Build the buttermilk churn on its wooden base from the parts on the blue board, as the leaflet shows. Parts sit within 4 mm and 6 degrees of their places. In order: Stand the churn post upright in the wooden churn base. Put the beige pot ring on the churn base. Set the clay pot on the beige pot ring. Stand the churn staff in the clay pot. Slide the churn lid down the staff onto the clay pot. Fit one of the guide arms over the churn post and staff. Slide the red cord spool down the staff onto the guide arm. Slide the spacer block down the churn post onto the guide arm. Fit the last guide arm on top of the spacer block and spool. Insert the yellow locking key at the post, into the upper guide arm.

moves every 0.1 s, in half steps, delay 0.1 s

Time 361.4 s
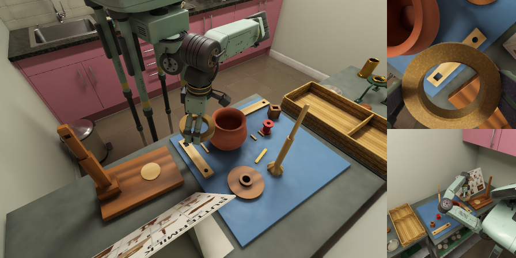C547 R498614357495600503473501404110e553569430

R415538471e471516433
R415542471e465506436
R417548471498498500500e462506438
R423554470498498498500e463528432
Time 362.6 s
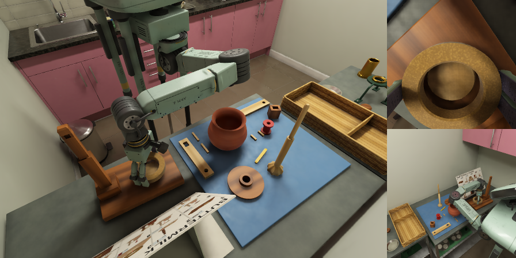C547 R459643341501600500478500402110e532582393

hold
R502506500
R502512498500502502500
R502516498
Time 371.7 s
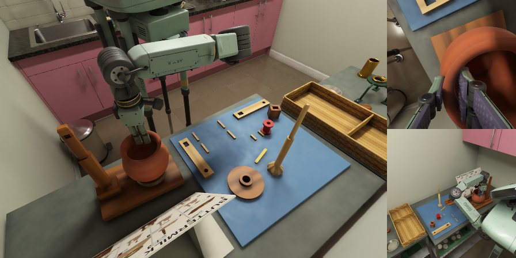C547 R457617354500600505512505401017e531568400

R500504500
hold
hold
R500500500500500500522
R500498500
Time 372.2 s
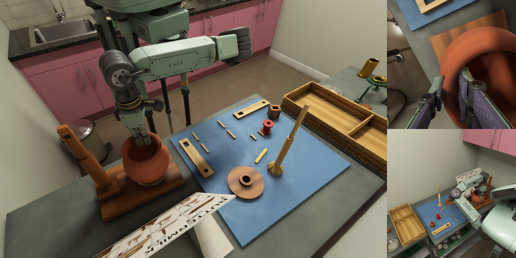C547 R457618354500600505512505401017e532568400

hold
hold
hold
R500496500
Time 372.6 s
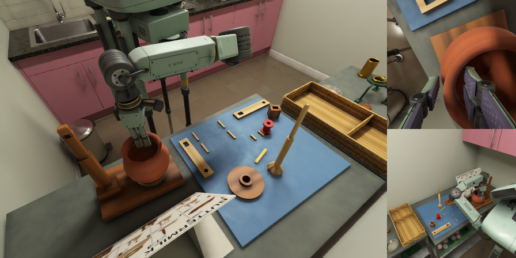C547 R457618354500600505512505401040e532568400

R500478500
R500456500
R502444500
R504442500500500500515
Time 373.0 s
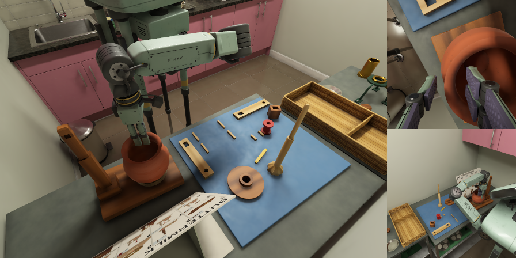C547 R457612354500600505512505401039e530565402

R514456503500500504500e507492511
R528476505497498508500e530510519
R555490510496494518500
R577496514493494525500
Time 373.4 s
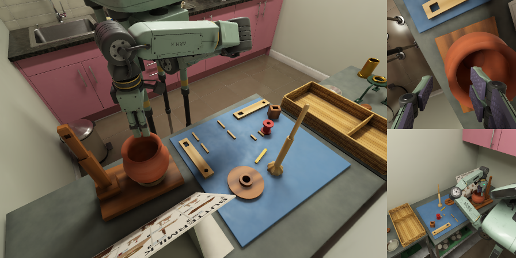C547 R460604354496600504512504401054e533564404

R591498516493492529500
R597498514495492530500
R599496513497492530500e572572578
R597496512497492530500e557574568
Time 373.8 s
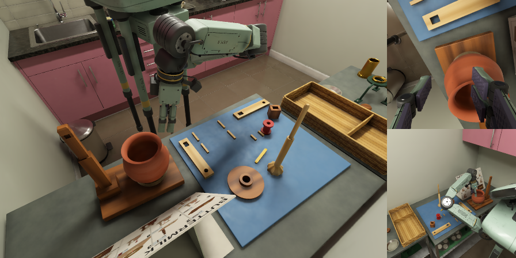C547 R482603358473596497518502402054e555579425

R601498511499492532500e547574565
R599498511499492530500e536568560
R600498509499492530500
R598496508501492530500
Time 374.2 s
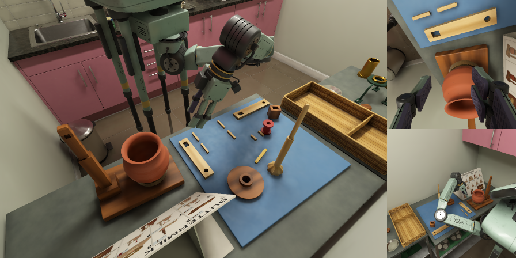C547 R502602360453588494523505403054e563592436

R598498506501494530500e513524546
R602500507501494530500e510522541
R600498507501492532500e507532531
R600500507501490532500e506534519
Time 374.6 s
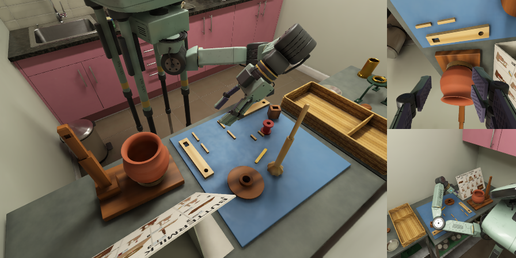C547 R524601362434575490526511404054e566600446

R602502505499490532500e504514519
R596506502497488530500e503508510
R597508500497486530500e500518502
R593510498495484530500e499530492
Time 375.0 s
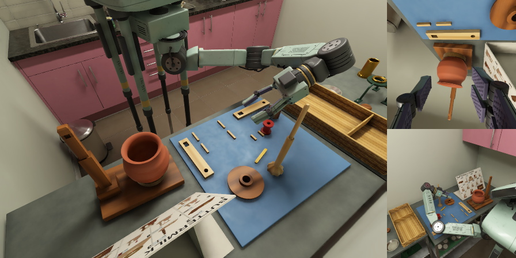C547 R549602363417553482531517406054e567607450

R585514495493482527500
R578518488489478523500
R562522483486474517500
R553524477485472512500
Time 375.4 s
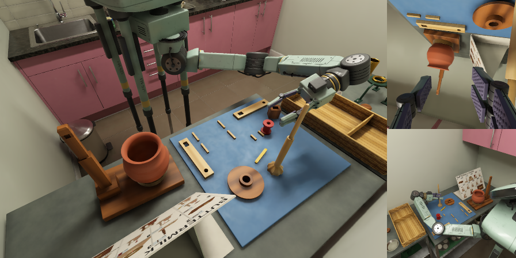C547 R567605362412534466541518411054e567614449

R539526472483472508500
R527526469479472504500
R519524470480472500500
R513522473482474498500
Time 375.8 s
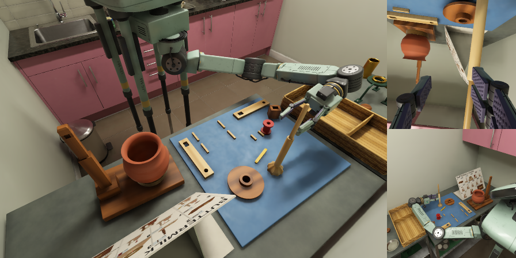C547 R575611356420523445558508419054e566623455

R507518477486478499500
R504512482490484499500
R503506492494492499500
hold
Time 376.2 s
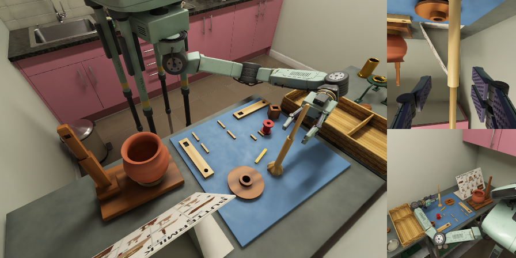C547 R577615351429518432569500428054e565630459

hold
hold
R480500482
R464502464
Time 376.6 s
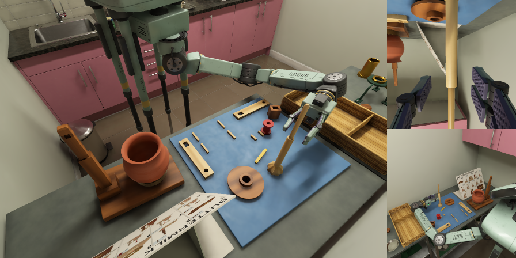C547 R577615351429517431570500428054e565630459

R458504459
R465502466
R473502475
R480502482500500500460
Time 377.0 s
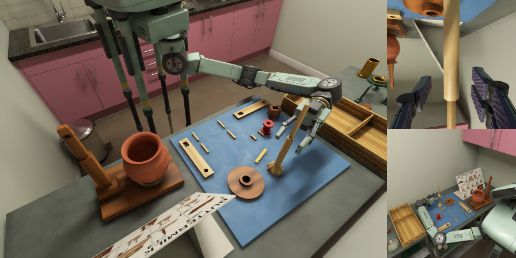C547 R568615343429518432569500428054e564631457

R487500489500500500460
R494500495500500500460
R500500498500500500460
R500500500500500500460
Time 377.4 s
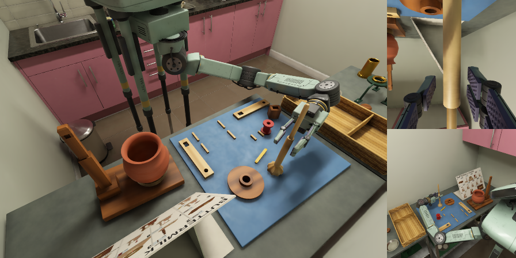C547 R566615340429518432569500428034e564632455

R500500500500500500465
hold
hold
hold
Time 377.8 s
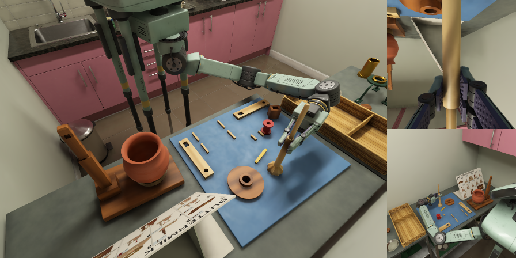C547 R566615340429518432569500428018e564632455

R500478500
R498456500
R490452501502506498500
R478460500502512498500
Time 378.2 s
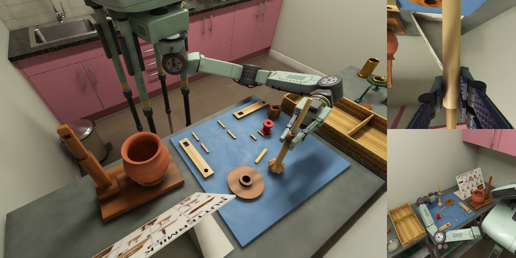C547 R565608341428519433568500427017e565627454

R464460498504522498500
R452456501506530497500
R443454502506534497500
R441454504506534499500
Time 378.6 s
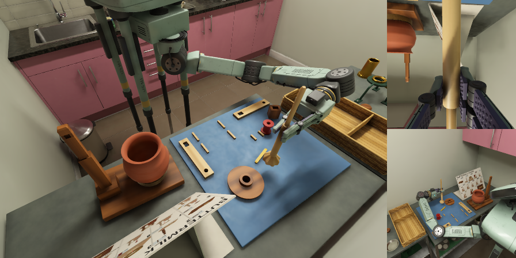C547 R555599341416523450552502415017e566618445

R439454506506534501500
R435452507504536500500
R429448508504536498500
R423442510504534498500
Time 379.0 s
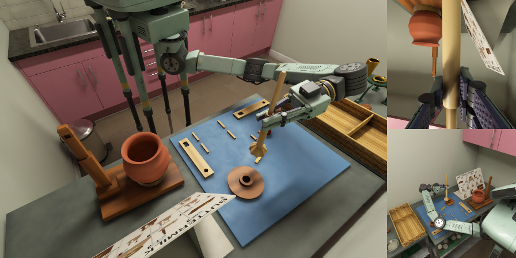C547 R543590342407524472531505405017e564612436

R419440509502528496500
R417440507500524496500
R415446505498516496500
R411450503498510496500
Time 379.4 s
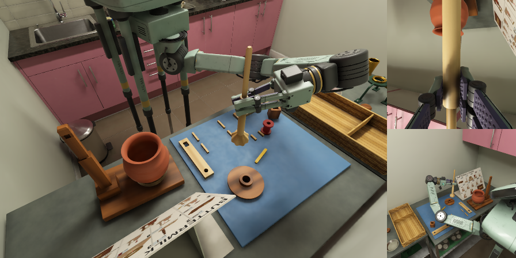C547 R525577344404527491511506401017e561603426

R409456500496506496500
R406462498496502498500
R402472498496498500500
R404482496496496502500e497506492
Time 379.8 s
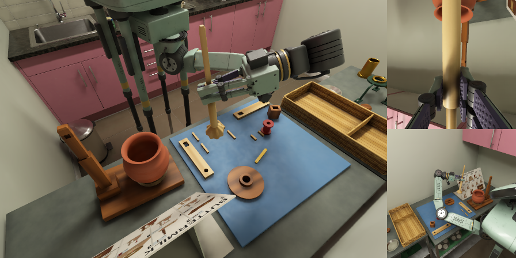C547 R501567343405530494508503400017e559597423

R400494495496496504500
R398502493495496506500
R398510493497496508500
R402516494497496510500
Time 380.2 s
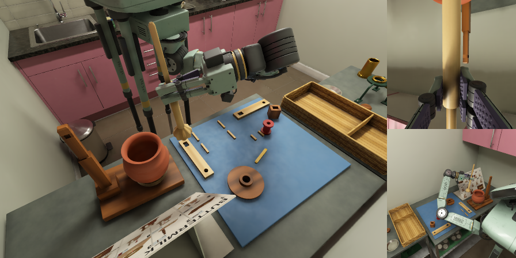C547 R481566342404528491509501400017e558599421

R408522492497496512500
R414522493497498512500
R430520495499498510500
R454514495499498506500
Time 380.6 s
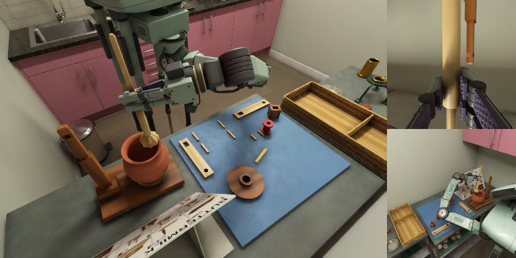C547 R460571341403519489511500401017e556605417

R476508497
hold
hold
hold
R502508498500500502500
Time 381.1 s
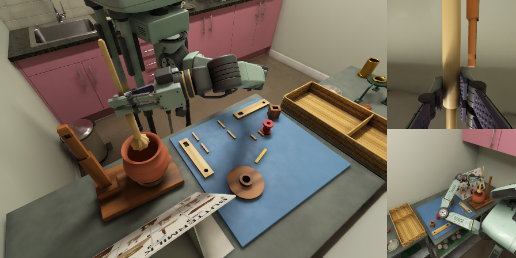C547 R457572341402518488512499401017e556606416

R502518496
R500526498
R500536500
R500552500
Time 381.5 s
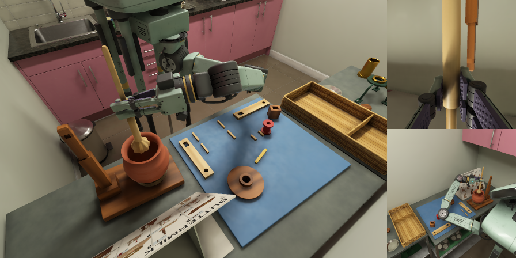C547 R457576340402517489512500401017e556609416

R500568500e501548508
R500572500
R502574500
R502572500
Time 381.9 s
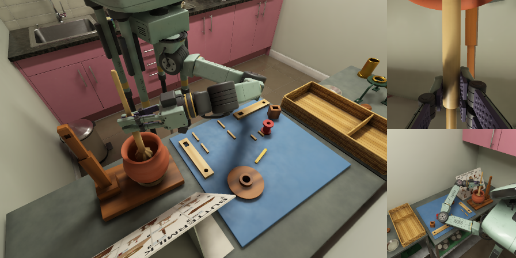C547 R457592340402517488512499401017e557621420

R500564500
R498548500
R500530500
R500520500
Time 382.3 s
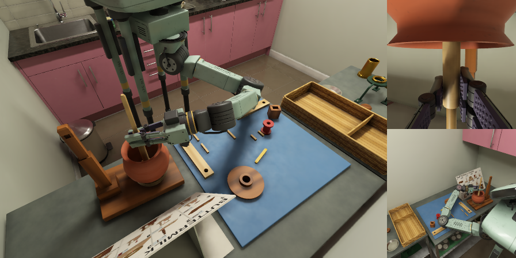C547 R457604340402517489512499401017e557627422

R500518500
hold
hold
R500502500500500500522
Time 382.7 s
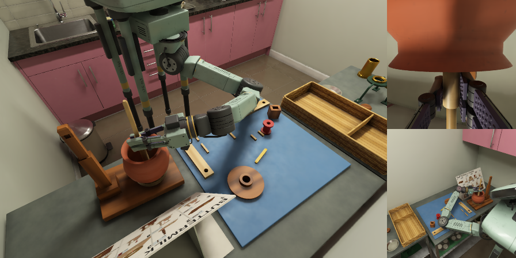C547 R457607340402517488512499401017e556628422

R500500500
hold
hold
hold
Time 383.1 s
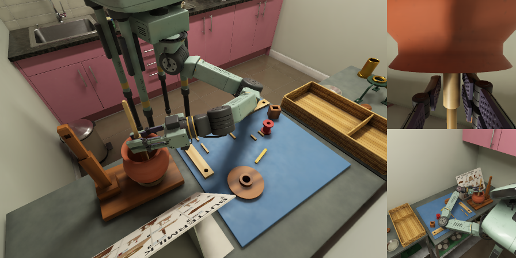C547 R457607340402517488512499401037e556628422

R504500500
R524498503
R544498505
R556498506500500498500
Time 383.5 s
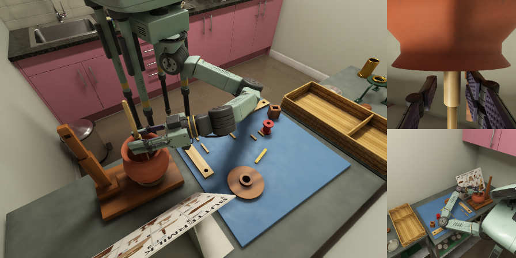C547 R460606341402517488512499401039e557629424

R562500503502500496529
R568508499503498490500e512488521
R577516496504494482500e514480524
R585522491507492477500e517462526
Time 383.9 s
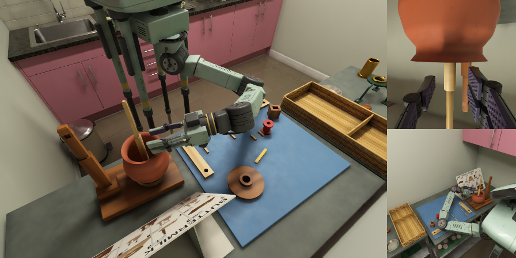C547 R475608341403523487513500401051e560626430

R590528489509490473500e518448524
R594530488509490471500e514448520
R594530488507490471500
R594532488507490469500
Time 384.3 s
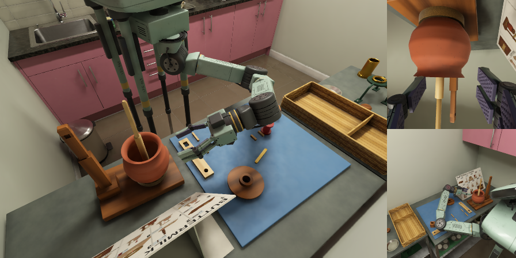C547 R495614339411542482521503402068e563616435

R594532488509488469500
R596530486509488469500
R594530486507490471500
R596530486507490469500
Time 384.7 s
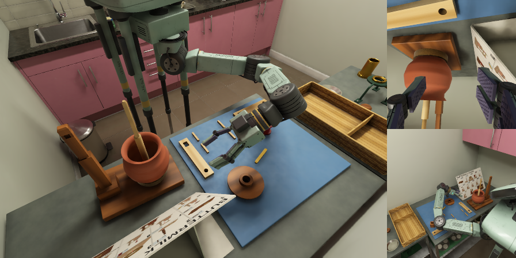C547 R516620336425562479530503405068e564606436

R596530488509488469500
R588528489507490471500
R582528489507490473500
R565522491506492479500
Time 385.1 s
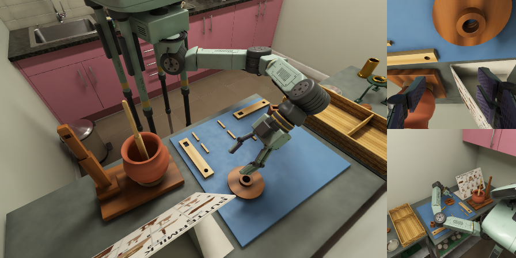C547 R537627334442578478538502407068e563598435

R547514493504494484500
R521506496
R504502498
R500502500500500498500
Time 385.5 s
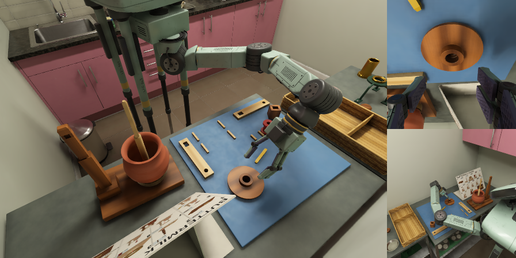C547 R545629333450584478541500409068e563596434

hold
R498504500
R490524495
R483546492
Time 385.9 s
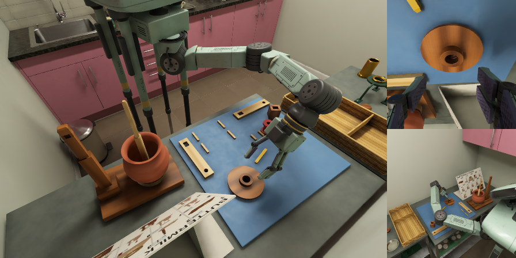C547 R545630333451584478541500409068e563596434

R479554490
R483550492
R487538495
R490528497498500500460
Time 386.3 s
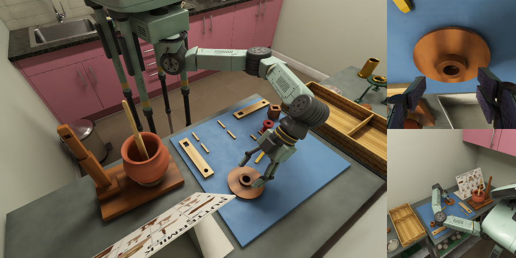C547 R541640331451584478541500409069e563601433

R494516497498500500460
R498506500500500500460e500510498
R500500500500500500460
R500500500500500500460
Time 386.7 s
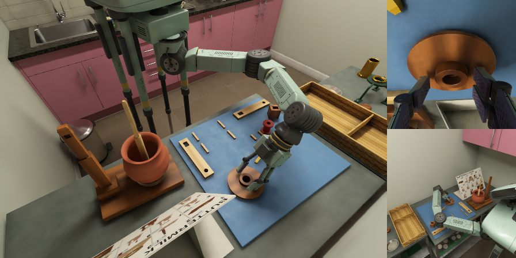C547 R540644330451584478541500409050e563604434

R500500500500500500460
R500500500500500500490
R500496500500500500490
R498476500500500500490
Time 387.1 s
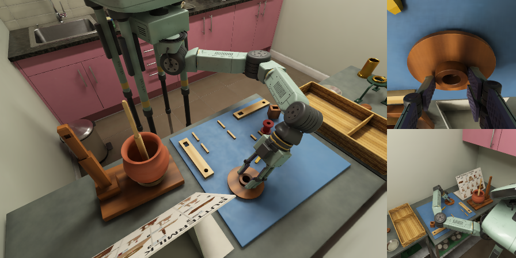C547 R540644330451584477541500409043e563604434

R496452500
R486436500500502500500
R474428501500504502500
R463424504500504504500
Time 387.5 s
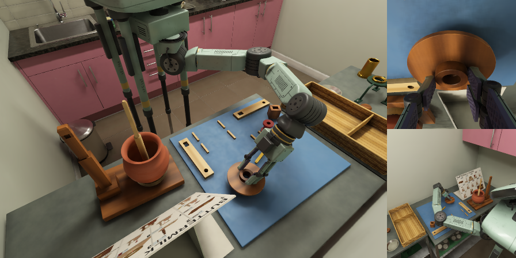C547 R538634330450584478540500408042e562597432

R453414505500504504500
R447412508498504504500
R447416510498504504500
R444416514498504504500
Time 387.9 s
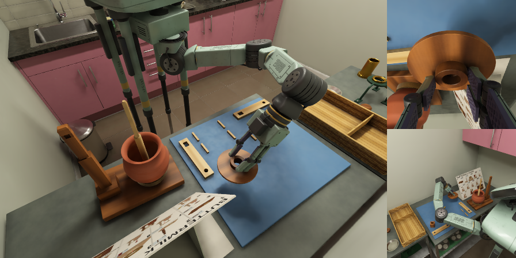C547 R527615332448582478538499407042e561588432

R442418516
R440416518498502502500
R442420518498500504500e490468501
R440420520498500504500
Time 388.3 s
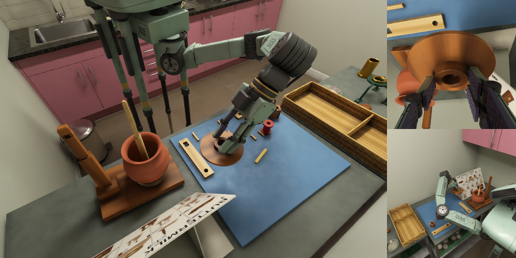C547 R516599335447582478536499407042e559581432

R442422520498500502500
R440420520498500502500
R440420520e481464492
R438420517500500504500e482480476
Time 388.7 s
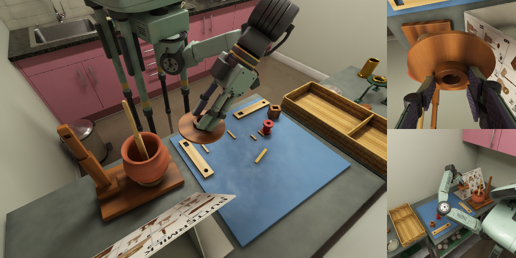C547 R503581339445580476537497407042e555572432

R440422514e477478471
R434422511502504502500
R429430508502508502500e462470458
R419442501502512500500e456482439
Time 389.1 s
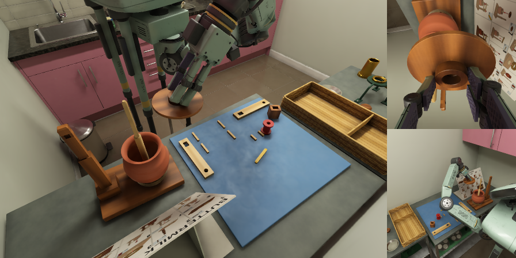C547 R487562343444580478535499406042e547564424

R416462495504518496500e447480436
R413490491503522494500e444480440
R413510491501524492500e449488446
R434518493501520492500
